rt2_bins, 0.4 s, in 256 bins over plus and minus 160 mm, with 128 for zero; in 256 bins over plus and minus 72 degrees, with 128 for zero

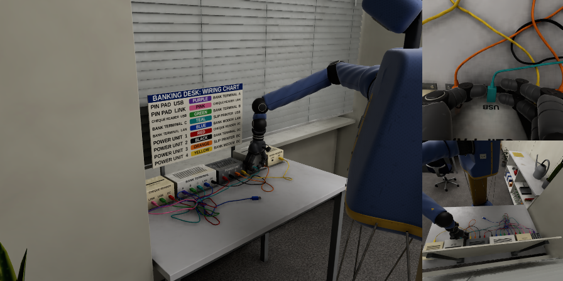R 684 -558 26, 6 0 -100, 41 91 2, 22, tips 0 -22 158, 15 23 160, -15 21 160. Camera 118 1081 721, 44 -85 -29, -89 -45 -2

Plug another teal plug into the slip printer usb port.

0 114 135 150 128 128 133 205 128 127 128 128 127 127 128 129 128
